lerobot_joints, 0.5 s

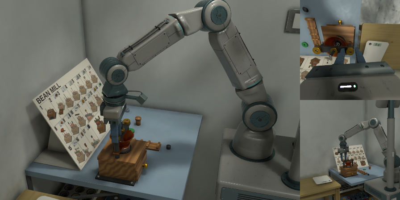R joints -4 26 33 97 -16 62 -145, 503 241 175, 0 0 -100, -11 99 0, 33. Torso joints 431. Camera 169 1090 767, 23 -86 -46, -97 -26 1
{"j1.pos": -3.8, "j2.pos": 25.5, "j3.pos": 32.7, "j4.pos": 97.1, "j5.pos": -15.5, "j6.pos": 61.9, "j7.pos": -145.2, "grip.pos": 30, "t1.pos": 431.1}

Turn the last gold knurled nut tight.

{"j1.pos": -4.1, "j2.pos": 25.5, "j3.pos": 32.5, "j4.pos": 97.0, "j5.pos": -15.4, "j6.pos": 61.9, "j7.pos": -144.3, "grip.pos": 0, "t1.pos": 431.1}
